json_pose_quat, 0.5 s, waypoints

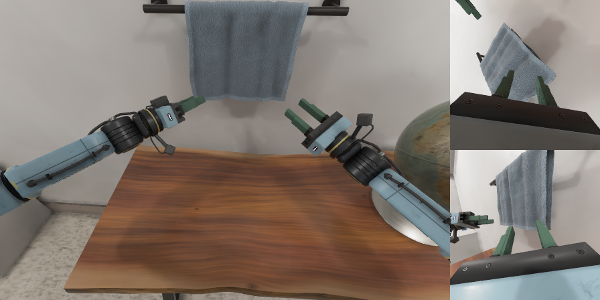R 563 -153 1055, 69 68 26, 66 -73 16, 46. L 588 120 1055, 72 -69 3, 63 63 -45, 45. Camera 102 5 1350, 71 5 -71, 7 -100 0
{"right": {"position": [0.563, -0.153, 1.055], "rotation": [0.240, -0.542, -0.279, -0.756], "gripper": 0.046}, "left": {"position": [0.588, 0.120, 1.055], "rotation": [0.587, 0.103, 0.688, -0.416], "gripper": 0.045}}

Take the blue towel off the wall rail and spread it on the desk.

{"right": {"position": [0.604, -0.151, 1.026], "rotation": [0.293, -0.545, -0.210, -0.757]}, "left": {"position": [0.600, 0.158, 1.027], "rotation": [0.758, 0.211, 0.547, -0.288]}}
